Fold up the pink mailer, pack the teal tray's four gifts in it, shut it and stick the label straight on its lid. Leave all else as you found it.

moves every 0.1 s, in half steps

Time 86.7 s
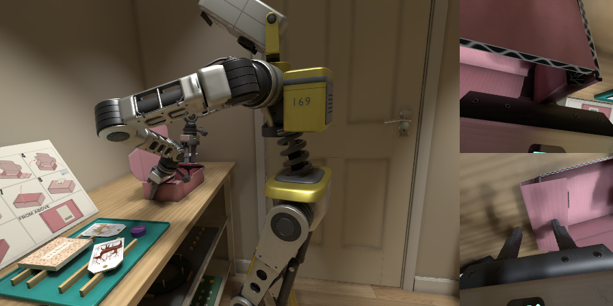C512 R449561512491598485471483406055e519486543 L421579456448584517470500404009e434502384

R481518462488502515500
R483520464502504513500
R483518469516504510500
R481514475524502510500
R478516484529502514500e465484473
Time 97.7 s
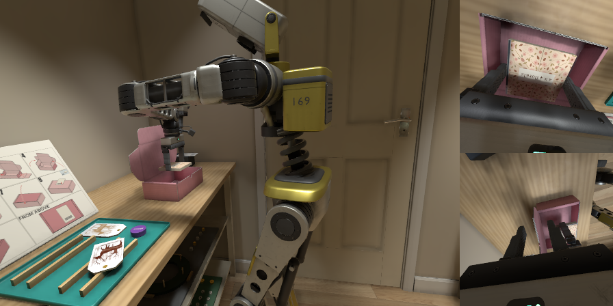C512 R434526525495599483596500471040e508474533 L441557485500600500471500404102e436489411

R500500500 L509502541
L500500506
hold
hold
hold
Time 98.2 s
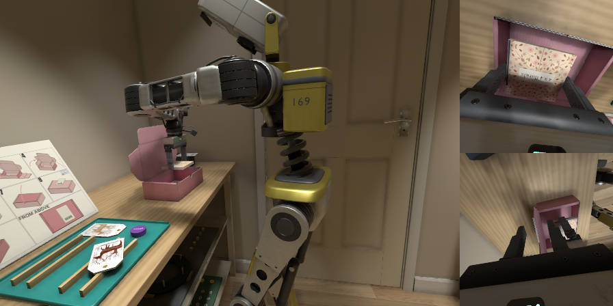C512 R433526525495598483596500471040e508474533 L442557487500600500471500404102e438490416

L497528501
L497558501
L497570501500498500500
L499566502
L499558502
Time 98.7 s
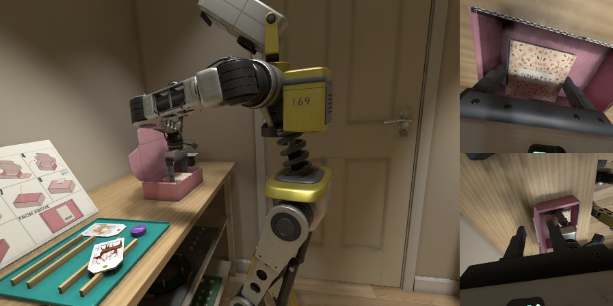C512 R433526525495598483596500471040e508474533 L441573488500600500472500404102e440497418

L498550499
L498536499
L502524501
L500512500
hold
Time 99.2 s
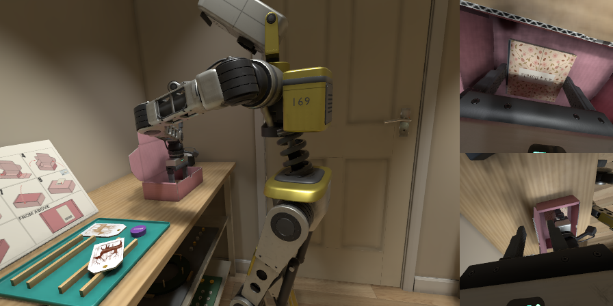C512 R433526525495598483596500471040e508474533 L441581488500600500472500404102e442503419

hold
hold
L500500500500500500508
hold
hold
hold
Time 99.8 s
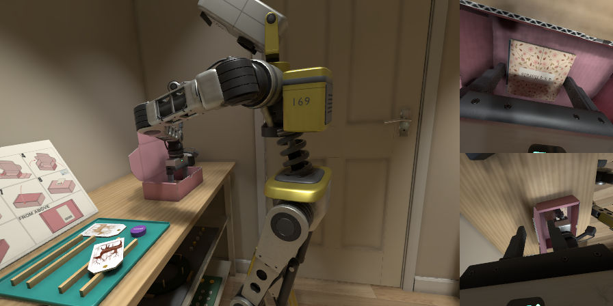C512 R433526525495598483596500471040e508474533 L441581488500600500472500404110e442503419

L502492501e499488504
L502456501
L498418499
L497406490
L495416477498498499500
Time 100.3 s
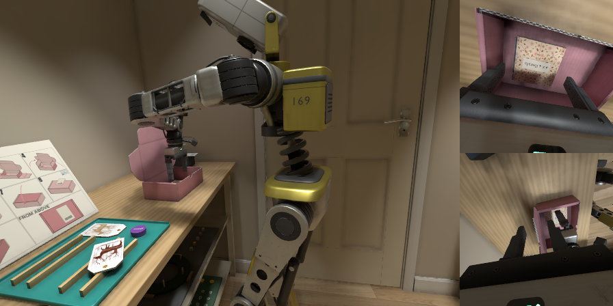C512 R433526525495598483596500471040e508474533 L441568488499600501472500404110e439494416

L488440447e474458447
L480462417
L475478394501498498500
L472488383
L472492378498498499500
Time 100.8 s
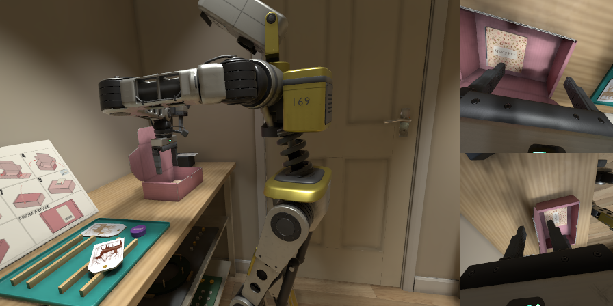C512 R433526525495598483596500471040e508474533 L435555464500600501474501404110e432487392

L471492376498496499500e502488378
L471494376e512484377
L467496379498498499500e522488387
L462498383498496499500
L452502388500494500500
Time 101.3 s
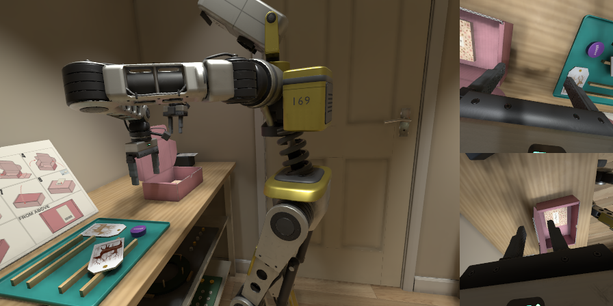C512 R433526525495598483596500471040e508474533 L427553430500600500477500403110e437485360

L439508395500494500500
L428512401498492499500
L420516405498490499500
L424516413499490502500
L455508447499494502500
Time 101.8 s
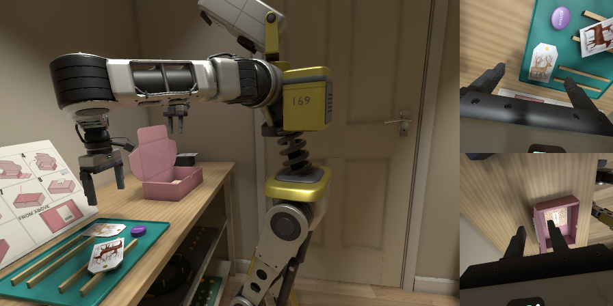C512 R433526525495598483596500471040e508474533 L409556405500600500484500401110e446486343

L484502484
hold
hold
L502500501
hold
